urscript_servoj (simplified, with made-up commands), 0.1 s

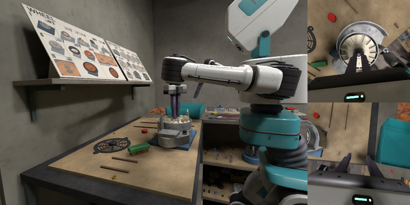R joints 115 76 -86 122 -84 93 -141, 428 -320 1064, 38 5 -93, 14 -99 0, 60. L joints 100 21 -85 93 -80 98 -136, 446 56 989, 0 0 -100, -48 -88 0, 16. Torso joints 329. Base. Camera 154 806 1153, 50 -86 -11, -87 -50 -3
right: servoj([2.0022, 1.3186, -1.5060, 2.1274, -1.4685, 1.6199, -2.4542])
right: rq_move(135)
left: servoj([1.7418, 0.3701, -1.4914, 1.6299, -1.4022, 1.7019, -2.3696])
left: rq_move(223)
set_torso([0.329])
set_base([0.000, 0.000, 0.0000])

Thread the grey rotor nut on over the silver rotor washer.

right: servoj([2.0033, 1.3173, -1.5054, 2.1250, -1.4674, 1.6213, -2.4550])
left: servoj([1.7445, 0.3675, -1.4960, 1.6250, -1.4005, 1.6985, -2.7213])
left: rq_move(203)
set_torso([0.328])
set_base([0.000, 0.000, -0.0001])
